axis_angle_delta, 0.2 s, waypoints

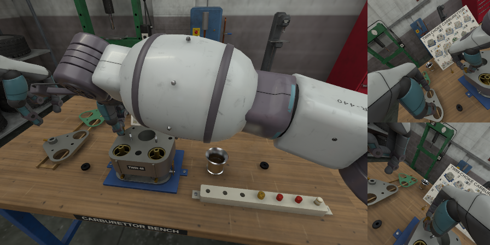R 754 109 977, 5 4 -100, 97 24 6, 2, tips 21 42 153, 24 73 155, 9 56 79. L 702 279 1044, 0 1 -100, -100 2 0, 23, tips 21 -28 154, 23 -88 155, 8 -54 93. Camera 385 -147 1284, 80 14 -59, 16 -99 -1

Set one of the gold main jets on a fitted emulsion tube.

right position: 0.0 0.1 -0.4; gripper: 0.0; thumb: 0.1 1.1 -0.3; index: 0.1 -1.0 -0.3; middle: 0.0 0.0 0.0
left position: 0.0 0.0 0.0; gripper: 2.3; thumb: 0.0 0.0 0.0; index: 0.0 0.0 0.0; middle: 0.0 0.0 0.0
